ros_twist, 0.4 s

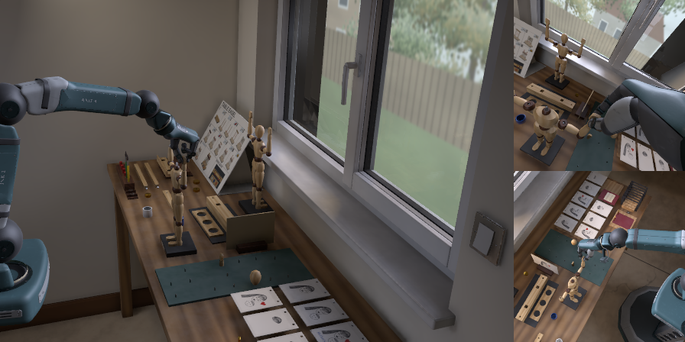R 542 250 354, -1 28 -96, 100 8 1, 0, tips 16 38 125, 17 56 126, 7 45 62. Base. Camera 380 -1376 1004, 21 90 -39, 98 -21 4

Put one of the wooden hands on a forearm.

twist: {linear: {x: -0.002, y: -0.005, z: -0.008}, angular: {x: 0.00, y: 0.00, z: 0.00}}
gripper: {position: 0.000}
thumb: {thumb_x: 0.000, thumb_y: 0.000, thumb_z: 0.000}
index: {index_x: 0.000, index_y: 0.000, index_z: 0.000}
middle: {middle_x: 0.000, middle_y: 0.000, middle_z: 0.000}
cmd_vel: {linear: {x: 0.000, y: 0.000}, angular: {z: 0.000}}
